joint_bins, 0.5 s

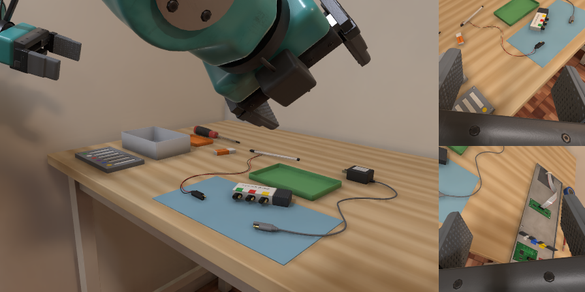R joints -8 14 136 12 -35 107, 554 -248 254, 90 15 -41, 40 -66 64, 94. L joints 21 6 134 103 41 8, 463 255 266, 79 -53 -32, -61 -73 -31, 94. Camera 275 -462 279, 60 75 -26, 78 -62 1

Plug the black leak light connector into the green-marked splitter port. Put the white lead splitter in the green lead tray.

127 133 118 130 149 120 168 123 137 122 120 129 136 118
